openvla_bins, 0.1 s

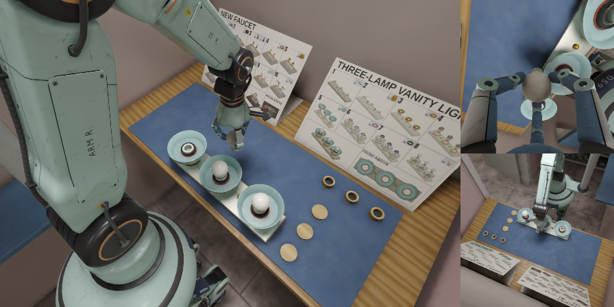R 13 -45 709, 5 57 82, -71 60 -38, 43, tips 0 -30 146, 25 14 146, -25 14 146. Base. Camera 743, -4 -57 -82

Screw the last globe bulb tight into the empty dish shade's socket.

110 124 128 128 121 119 49 128 128 128 128 128 128 128 128 128 128 128 128
